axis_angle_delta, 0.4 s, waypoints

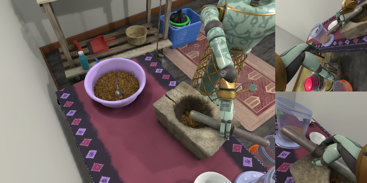R 632 -89 158, 22 30 -93, 95 -27 13, 48, tips 13 9 105, 17 70 105, 3 70 105. L 407 126 279, 0 0 -100, -100 0 0, 81, tips 13 10 103, 18 -89 104, 3 -89 105. Camera 993 -327 770, -59 -16 -79, -23 97 -3

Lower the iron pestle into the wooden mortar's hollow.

right position: 0.0 0.1 -0.3; rotation: 0.32 -0.95 -0.01 0.1; gripper: 4.8; thumb: 0.0 0.0 0.0; index: 0.0 0.0 0.0; middle: 0.0 0.0 0.0
left position: -0.1 0.0 0.0; rotation: 0.34 -0.94 0.00 0.1
